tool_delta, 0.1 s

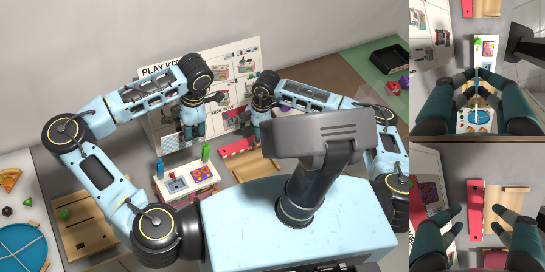R 234 1035 797, 0 100 0, 44 0 -90, 51, tips 19 -34 131, 19 34 131, -19 34 131, -19 -34 131. L 18 860 651, -4 100 -2, 45 0 -89, 0, tips 19 7 130, 19 -7 131, -19 -7 131, -19 7 130. Base. Camera 1109, 6 80 60, 100 -7 0

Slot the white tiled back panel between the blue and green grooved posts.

R500500500500500500501t500500500i500500500m500500500r500499500 L502500502501500501501t500488494i500519490m500517490r500482490 B500500500
